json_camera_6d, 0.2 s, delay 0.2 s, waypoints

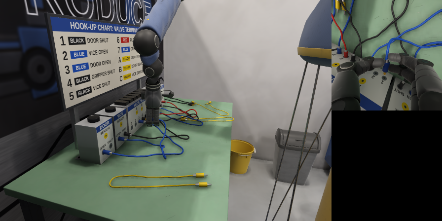R -54 47 925, -2 79 62, -2 62 -79, 6, tips 0 -16 158, 15 11 160, -15 14 160. Base. Camera 1287, 0 -94 -33
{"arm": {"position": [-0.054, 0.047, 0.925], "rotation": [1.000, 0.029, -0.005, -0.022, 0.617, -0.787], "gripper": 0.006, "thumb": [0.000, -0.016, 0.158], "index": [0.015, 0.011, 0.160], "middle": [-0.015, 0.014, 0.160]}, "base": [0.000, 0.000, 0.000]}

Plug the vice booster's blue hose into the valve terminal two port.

{"arm": {"position": [-0.088, 0.074, 0.976], "rotation": [0.979, 0.094, -0.184, -0.201, 0.629, -0.751], "gripper": 0.000, "thumb": [0.000, 0.005, 0.144], "index": [0.015, -0.006, 0.150], "middle": [-0.015, -0.004, 0.150]}, "base": [0.000, 0.000, 0.000]}
